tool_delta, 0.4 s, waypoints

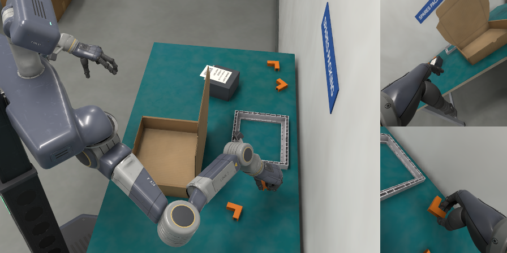R 245 1217 868, -1 100 0, 98 1 18, 14, tips 15 31 125, 23 61 126, 6 60 126, -10 42 56, -22 42 51. L -348 1139 1345, 31 95 -4, -94 31 12, 96, tips 15 12 123, 23 -106 124, 6 -106 125, -10 -40 66, -22 -39 60. Base. Camera 1295, 0 73 68, 100 0 0

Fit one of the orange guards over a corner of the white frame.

R532504492500501448487t502520493i499491497m500490496r500501500l501499501 L500500500t500500500i500500500m500500500r500499500l500500500 B500500500
